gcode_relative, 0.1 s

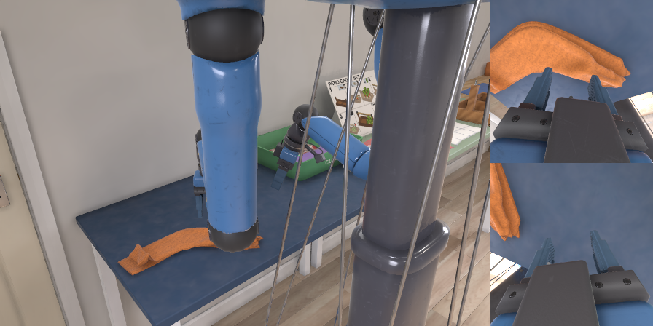R 379 -172 939, 29 21 -93, 58 -81 -1, 60. L 395 68 913, 3 3 -100, -61 -79 -5, 60. Base. Camera -395 552 1477, 72 -56 -41, -62 -78 -4

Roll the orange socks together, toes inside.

T1 G91 G1 X1.5 Y-10.5 Z1.4 A0.3 B-0.4 C0.2 S59.8
T2 G91 G1 X-19.1 Y-16.8 Z-2.1 A0.7 B-0.3 C-3.0 S59.7
